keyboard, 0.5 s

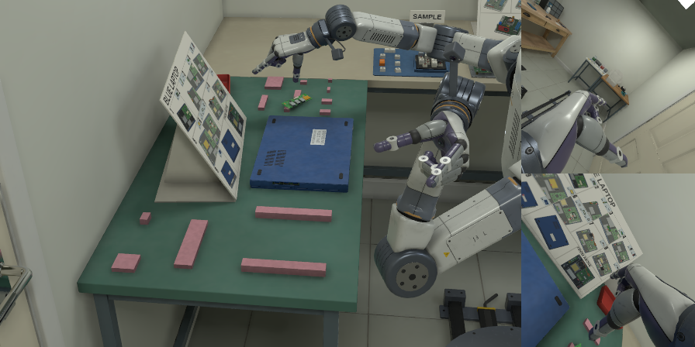R 13 784 1791, -39 89 25, -91 -34 -23, 72, tips 15 -12 123, 15 106 124, 6 43 75, -10 40 66, -21 39 60. L 193 542 903, -86 14 -49, -50 0 87, 72, tips 15 12 123, 16 -105 124, 6 -43 74, -10 -40 66, -21 -39 60. Base. Camera 929, -2 52 85, 100 4 0

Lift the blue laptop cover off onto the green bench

R> d45 f6 w9 k24 e8 l11 x1
